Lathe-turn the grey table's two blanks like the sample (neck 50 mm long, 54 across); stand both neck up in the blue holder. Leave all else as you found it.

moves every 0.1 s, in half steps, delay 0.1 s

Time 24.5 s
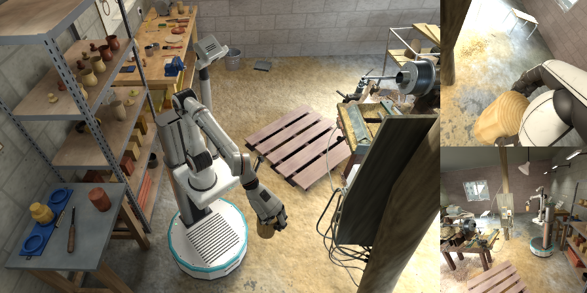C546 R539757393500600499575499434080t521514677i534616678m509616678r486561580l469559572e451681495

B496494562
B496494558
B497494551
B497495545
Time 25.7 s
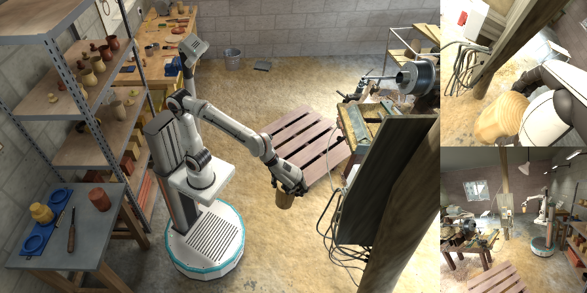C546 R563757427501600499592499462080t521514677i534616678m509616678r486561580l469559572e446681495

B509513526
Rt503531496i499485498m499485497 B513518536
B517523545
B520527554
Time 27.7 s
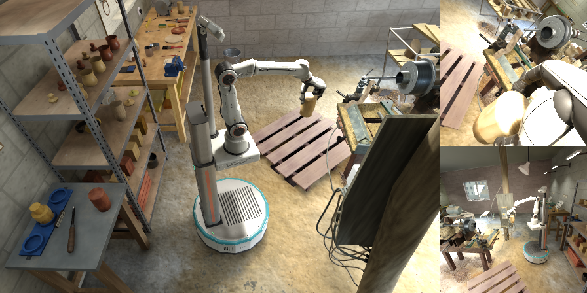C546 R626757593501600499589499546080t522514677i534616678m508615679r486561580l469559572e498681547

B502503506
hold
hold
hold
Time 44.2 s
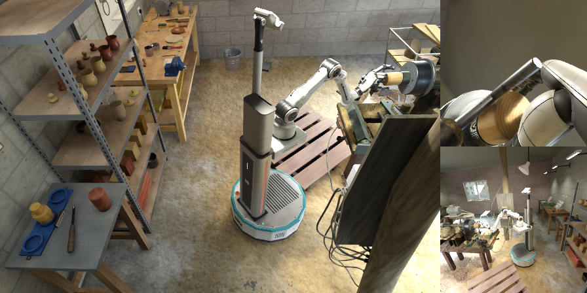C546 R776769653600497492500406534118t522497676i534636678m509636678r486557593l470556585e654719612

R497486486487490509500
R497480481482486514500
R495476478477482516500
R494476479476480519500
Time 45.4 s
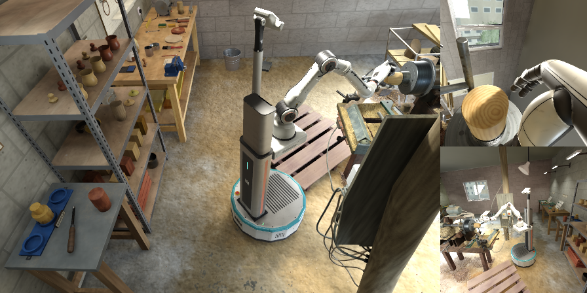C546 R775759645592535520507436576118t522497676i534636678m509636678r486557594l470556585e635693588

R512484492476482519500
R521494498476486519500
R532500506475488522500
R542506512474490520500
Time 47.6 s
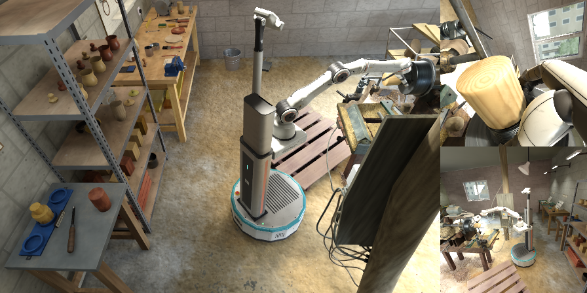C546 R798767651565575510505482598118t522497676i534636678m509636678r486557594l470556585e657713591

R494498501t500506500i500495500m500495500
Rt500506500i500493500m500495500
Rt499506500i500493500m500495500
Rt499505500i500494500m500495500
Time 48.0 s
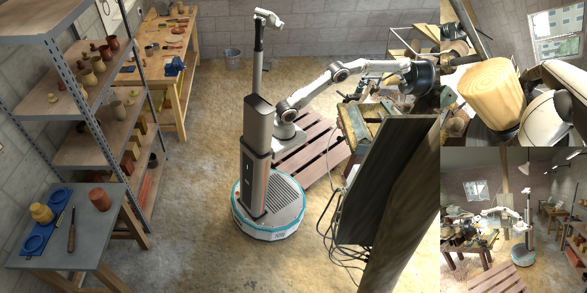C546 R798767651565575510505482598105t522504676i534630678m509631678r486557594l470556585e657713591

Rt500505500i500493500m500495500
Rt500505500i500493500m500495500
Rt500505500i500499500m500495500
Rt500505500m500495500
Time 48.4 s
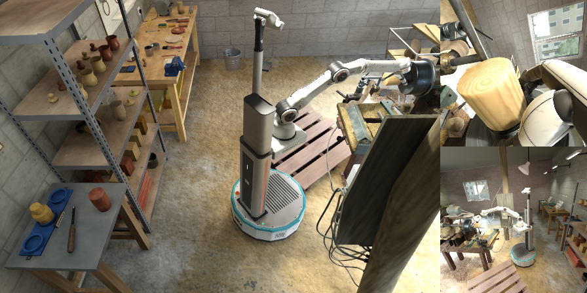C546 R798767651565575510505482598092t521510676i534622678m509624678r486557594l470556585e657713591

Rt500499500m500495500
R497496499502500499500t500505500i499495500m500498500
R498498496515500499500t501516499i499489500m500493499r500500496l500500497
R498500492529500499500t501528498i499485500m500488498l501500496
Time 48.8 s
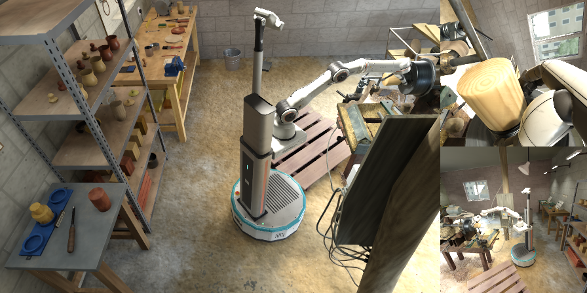C546 R798767651565575511505482598089t521512676i534622678m509621678r486557594l470556585e657713591

R497502490536500500500t503530497i499485500m500487498r500500496
R498502492539500498500t504531497i498483499m500485498r500500496l501501496
R498502492539500498500t505530497i498482499r500500496
R498502492539498498500r499501496l500501497
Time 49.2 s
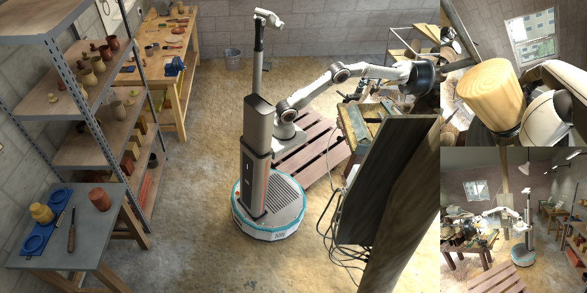C546 R798767651566569529505457590085t519514676i534621678m509620678r486557588l470556579e657712587

R499502494541498497500r499501496l500501497
R499504494541498497500
R499504494541498497500t505531496r500501496l500501497
R498504496541498497500
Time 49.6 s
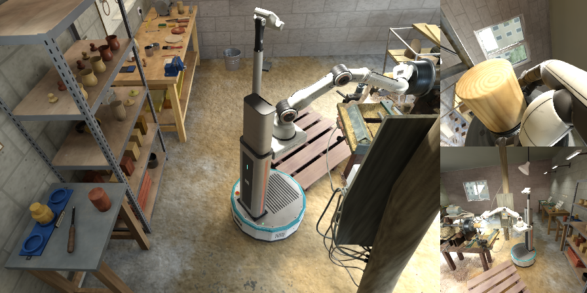C546 R798768650567557548504433574085t520514676i534620678m509620678r486558583l470558576e660716584

R498504496539500498500t506531496r500501497l500501497
R498504496541500497500
R498504496541498497500r499502499
R499504498541498497500
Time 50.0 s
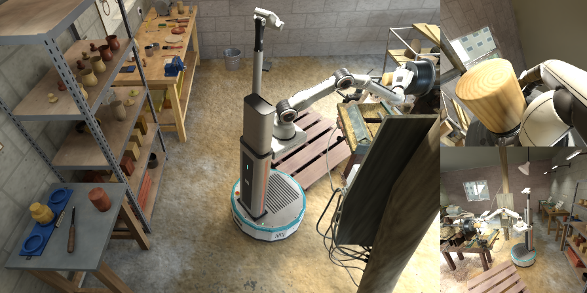C546 R798768650568543559503417556085t520514676i534620678m509620678r486559580l469559573e664721583

R499504498541498497500
R497504499541500497500
R498504501541500497500
R498502501541498497500
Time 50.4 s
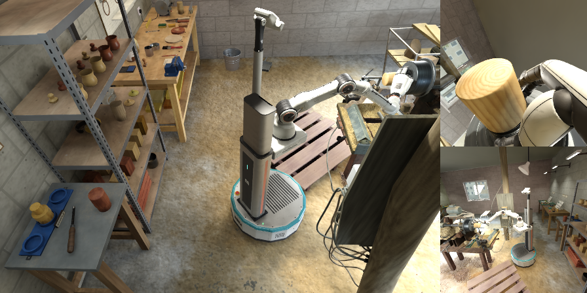C546 R798769649569521570502404527085t521513676i534620678m509619678r485560580l469559572e670732585

R498502501541498497500
R499502503541500497500
R497502504541500497500
R497502504541500497500
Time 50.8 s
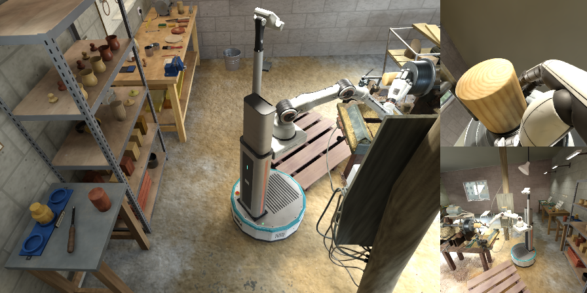C546 R798769649569503573501400503085t521513676i534619678m509619678r485560580l469559572e673741588

R498502505543498496500
R498500505543498496500t507532497i498485499r500501499
R498500505543500496500
R498498505538500496500
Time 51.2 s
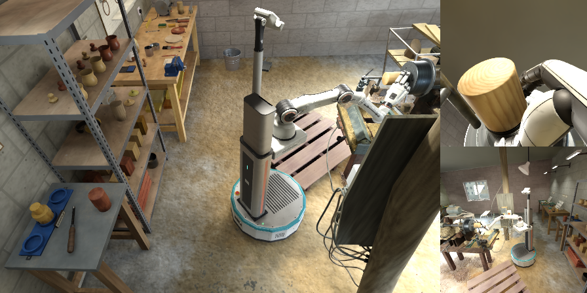C546 R798770649568479570499404472085t520513676i535619678m509619678r485561580l469559572e675757595

R498494505528500497500
R498492505
hold
Rm499489498
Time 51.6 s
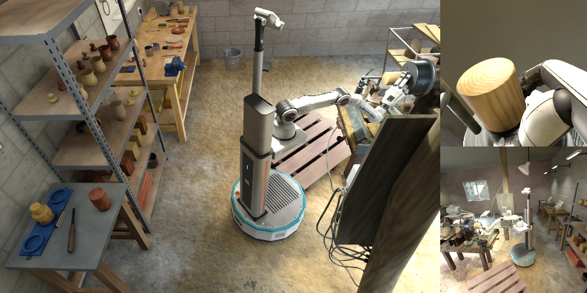C546 R798770649569469566498409459085t522512677i534619678m509618678r486561579l469559572e675763598

R497498499500500500500
hold
hold
hold
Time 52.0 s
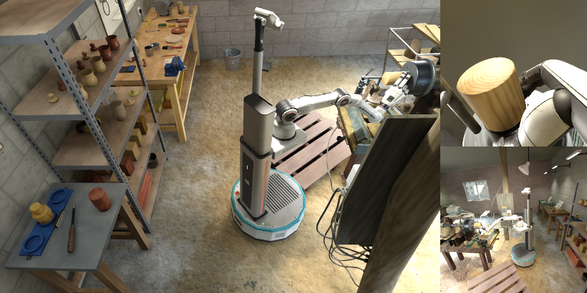C546 R798771649569469566497408460085t523513677i534619678m509618678r486561579l469559572e675763598

R496496502t504528497i498487499m500490498
Rt502512500i499495500m500496500
Rt500499500i500501500m500501500
hold
Rt501499500i500502500m500502500
Rt501499500i500502500m500502500
Rt501496500i500504500m500505500r500500501l500500501
Rt500491500i500509500m500510500r501497504l499499502
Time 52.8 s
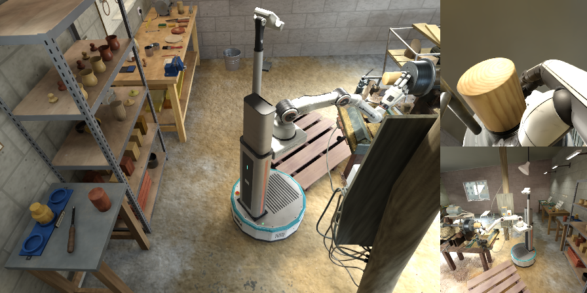C546 R798770649569469566498409459092t523509677i534623678m509622678r486561580l469559572e675763598

Rt499490500i500510500m500512500r501497509l500497507
Rm500508500r500500506l500498505
Rt499498500r499499504l502498508
Rr499500503l502499506
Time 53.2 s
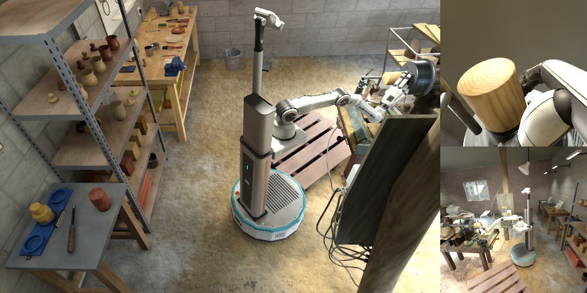C546 R798770649569469566498409459112t522499677i534633678m509633678r486559587l468556578e675762598

Rl502499504
Rr500500503l501500502
Rr500500503l500500501
hold
Rr500499502
hold
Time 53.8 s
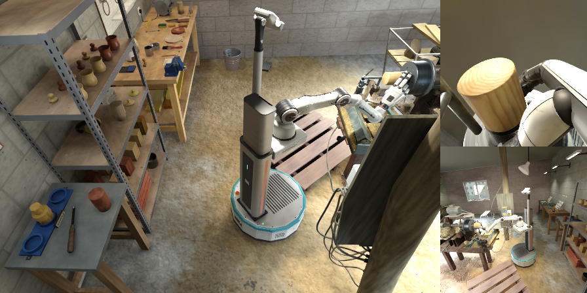C546 R798770649569469566498409459112t521500677i534633678m509633678r486557593l469555584e675762598

hold
R490494494500498500500
R479490486499498503500
R464490469495500503500
R449496452489500501500
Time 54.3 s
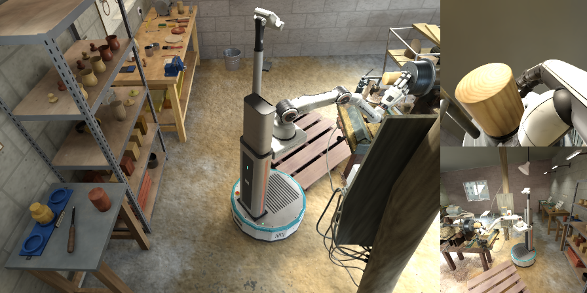C546 R795770647569470566499408460112t521500677i534633678m509633678r486557593l470555584e675758598

R445500445487502502500
R446498447487506505500
R451498460486514507500
R458498470485522510500
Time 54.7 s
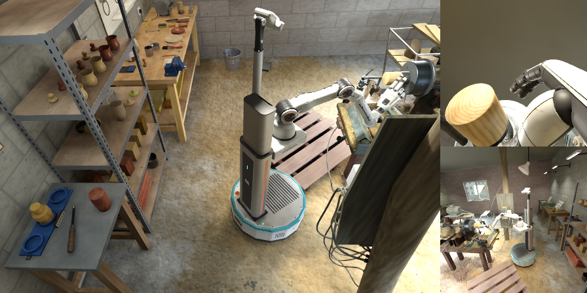C546 R782770635575481564501405470112t521500677i534633678m509633678r486557593l470555584e671737590

R465498480485528510500
R469500484483530511500
R474500489481528512500
R474500489480528510500
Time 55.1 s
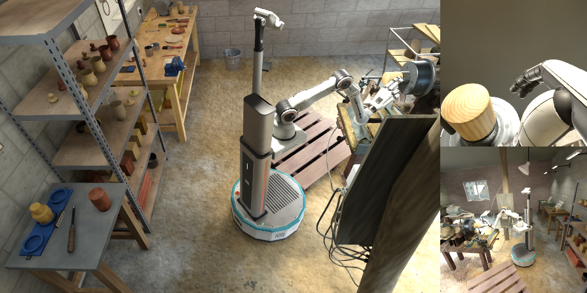C546 R777772630588495548505402482112t521500677i534633678m509633678r486557593l470555584e664722591

R473500487479528508500
R473500487478528509500
R475500486478528509500
R475500486477526507500
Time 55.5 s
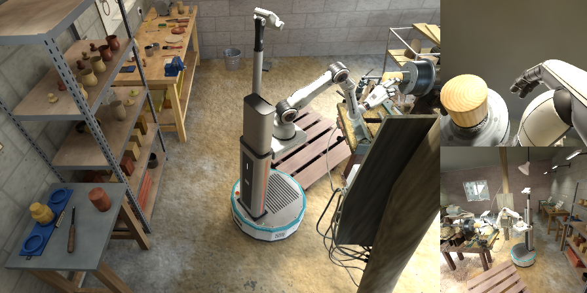C546 R772772627595506530508400495112t521500677i534633678m509633678r486557593l470555584e658715593

R476502488475526508500
R476502488475524508500
R482500491483516506500
hold
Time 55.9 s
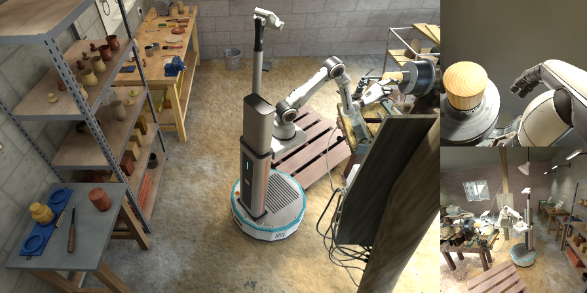C546 R767774623598516509515402511112t521500677i534633678m509633678r486557593l470555584e650706594

R499498498
hold
hold
hold
hold
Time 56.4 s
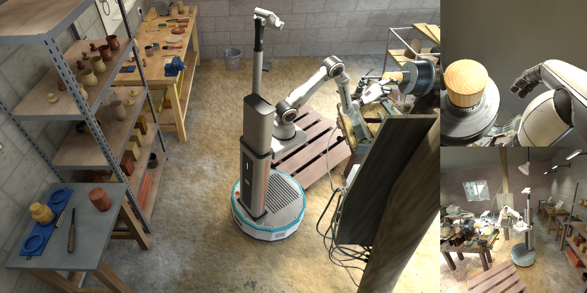C546 R767774622598517509516402512112t521500677i534633678m509633678r486557593l470555584e649706594

R498496496
hold
hold
hold
R493500495494506501500t500504500i500497500m500495500
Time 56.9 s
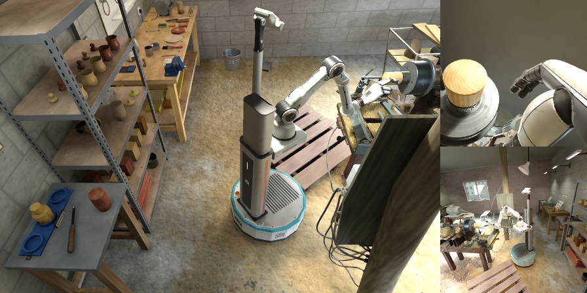C546 R767774622598517509516402511112t521500677i534633678m509633678r486557593l470555584e649705594

R487502491487512505500t500510500i500491500m500490500
R484502490485514505500t500512500i500489500m500488500
R484502490484514504500t500511500i500489500m500488500
R481504489479516506500t500511500i500489500m500488500
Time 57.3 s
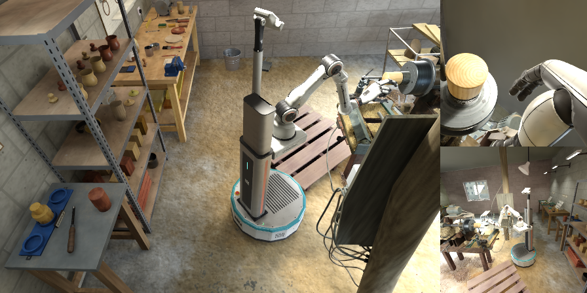C546 R765774620598520499520404519091t521510677i534623678m509622678r486557593l470555584e647703595

R478502487475520508500t500510500i500489500m500488500
R477502485473520509500t500510500i500488500m500488500
R477504485471520510500t500509500i500488500m500488500
R476504483472520512500t500509500i500487500m500488500
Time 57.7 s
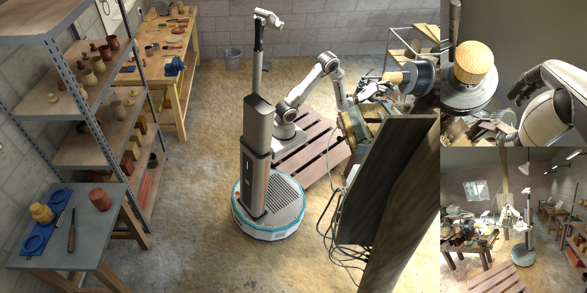C546 R760776616595524478531412536059t521524677i534606678m509604678r486557593l470555584e640698596

R476504483472520512500t500510500i500493500m500495500
R474504484471518513500t500510500i500494500m500495500
R476504483471516513500t500501499i499497499
R476504483471516513500t501509498i499491498m500492498r500501497l501501498
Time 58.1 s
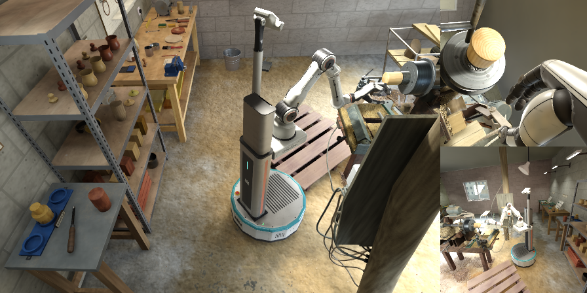C546 R755777612589525462543423548041t521535677i534597678m509597678r486557593l470555584e635695596

R476504483471516513500t500503500i500499500m500499500r500500501l501500500
R475506481470514515500t500508499i500498500m500498499r500500499l500500499
R475504481470514515500t499497501i500503501m500503501r500500502l500500501
R477506480470514515500t499499501l500500501
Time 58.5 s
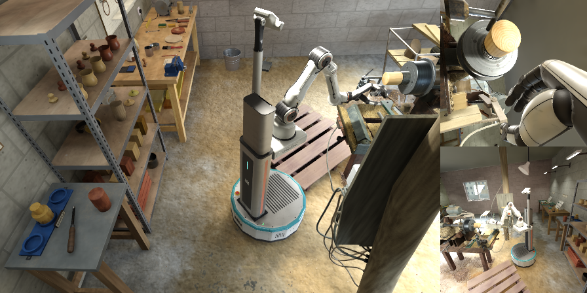C546 R749779606580523444557443559032t522540676i533593678m509593677r486557593l470556584e628691596

R478506482471512517500
R475506481471510519500
R474504480471510517500
R476506479471510517500
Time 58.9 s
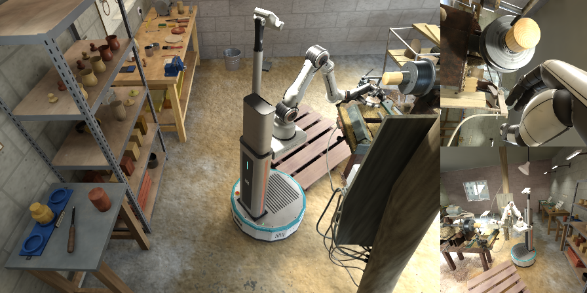C546 R744780603573519434567463564036t521538677i533595678m509595678r486557594l470555585e624689596

R477506480471508519500
R476506479472506521500
R473506478471506522500
R473508478471506522500
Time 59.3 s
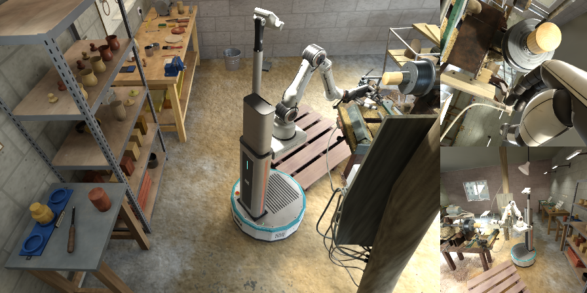C546 R738782597566512426575492565036t521538677i533595678m509595678r486557594l470555585e619686594

R474508480472504521500
R476506479473502523500
R474506475473502523500
R472506476473502523500
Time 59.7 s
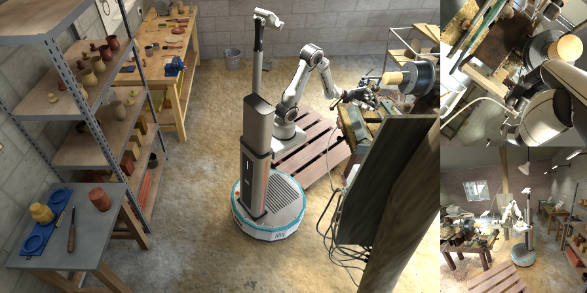C546 R732783592563506422576519562036t521538677i533595678m509595678r486557594l470555585e614684592

R472508476474500524500
R472508476474498524500
R472506476474498524500
R472506476475498526500
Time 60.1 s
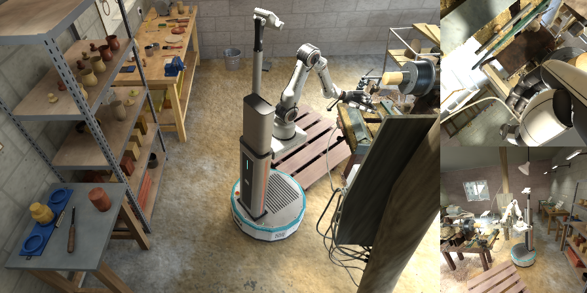C546 R727785587563501422569545557036t521538677i533595678m509595678r486557594l470555585e609683589

R472506476477496525500
R476504479481496521500
R482502482486496516500
R490502489
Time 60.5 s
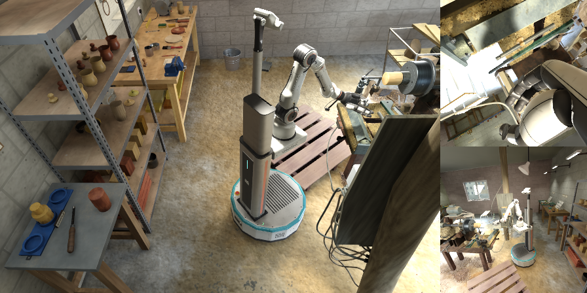C546 R722786583566500425558563551036t521538677i533595678m509595678r486557594l470555585e604681586

hold
R499498498500502500500
hold
hold
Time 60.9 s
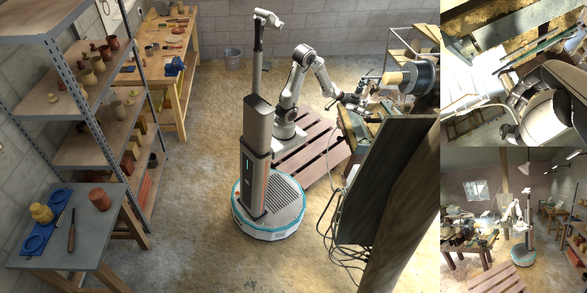C546 R721786583565500424558564550036t521538677i533595678m509595678r486557594l470555585e603681586

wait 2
R500500500
R502502499
hold
R499500498
hold
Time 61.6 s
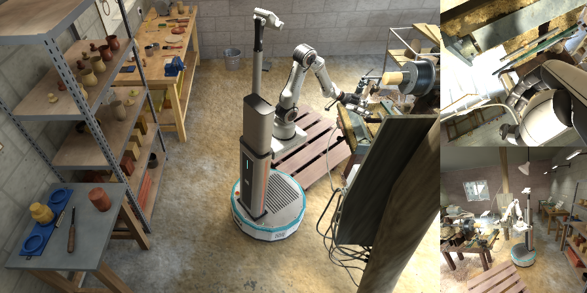C546 R721786583565500424558564550036t521538677i533595678m509595678r486557594l470555585e604681586

hold
B499500497
B497501489
B495503478
B492505467
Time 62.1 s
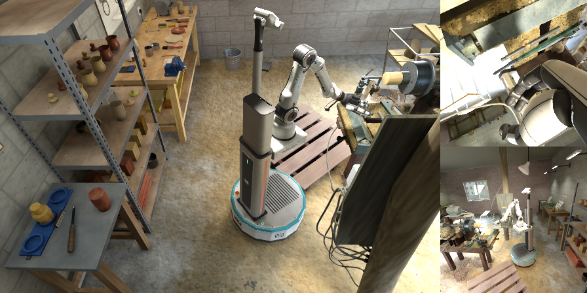C546 R721786579563500423559564548036t521538677i533595678m509595678r486557594l470555585e603681585

B490507457
B487508448
B485509439
B484510432
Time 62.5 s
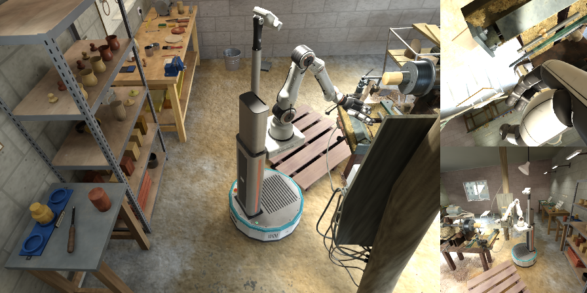C546 R715786559552500415565564540036t521538677i533595678m509595678r486557594l470555585e599681581

B483511427
B483512425
B482512423
B482512422
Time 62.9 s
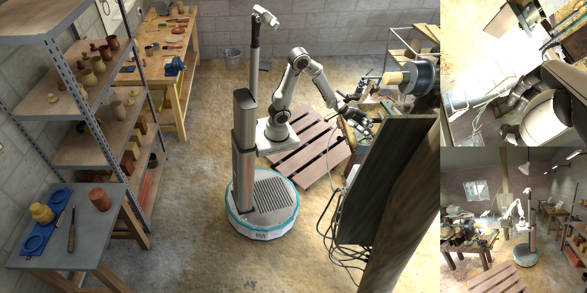C546 R700786528531500405573564524036t521538677i533595678m509595678r486557594l470555585e592681576

B483511426
B483511428
B484510434
B486509442
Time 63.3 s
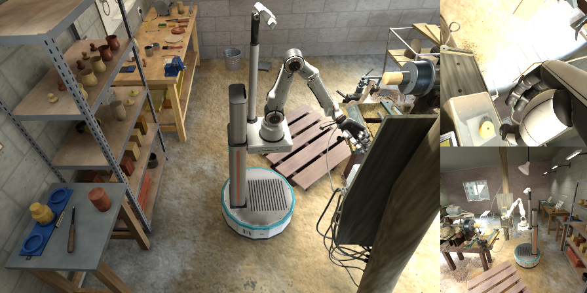C546 R681786505512500401576564509036t521538677i533595678m509595678r486557594l470555585e586681573

B489508449
B491506460
B493504470
B495502482
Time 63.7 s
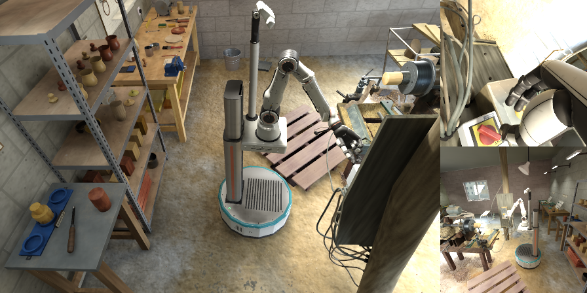C546 R662786489495500400576564496036t521538677i533595678m509595678r486557594l470555585e579681572

B498501492
hold
hold
hold
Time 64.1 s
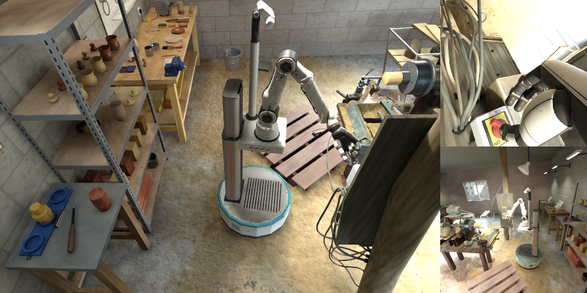C546 R660786487493500400576564495036t521538677i533595678m509595678r486557594l470555585e578681571

hold
R503494483500498500500
R504490464
R502492456500498500500
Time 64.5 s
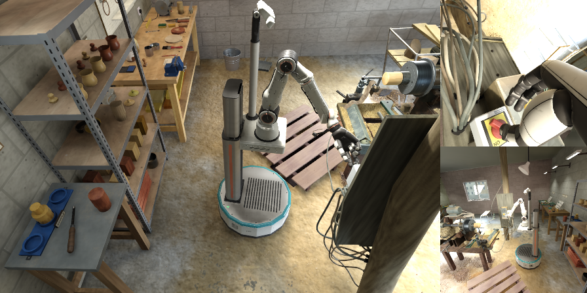C546 R660785484494500400576564495036t521538677i533595678m509595678r486557594l470555585e579681571

R501494454
R500496455500498500500
R497498459
R496498466
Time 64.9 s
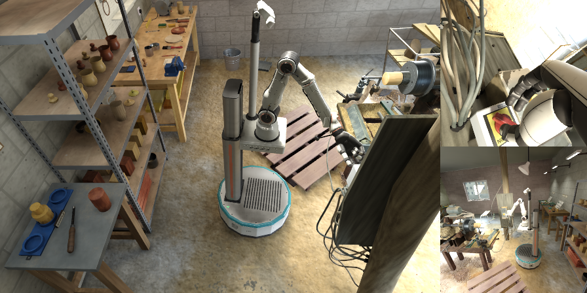C546 R661785474495500400576565496036t521538677i533595678m509595678r486557594l470555585e580682568

R496498475
R497498486
hold
hold
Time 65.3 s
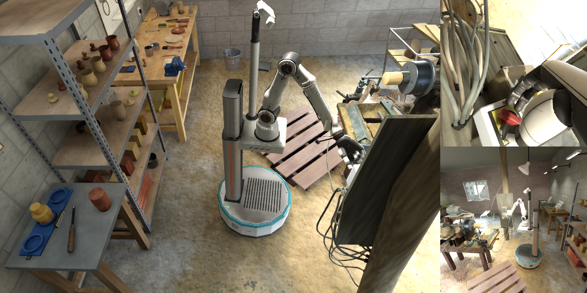C546 R660785469495500400576565496036t521538677i533595678m509595678r486557594l470555585e580682567

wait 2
R498500501t500504500i500497500m500497500
Rt500506500i500495500m500495500
Rt500506500i500495500
Rt500505500i500495500m500495500
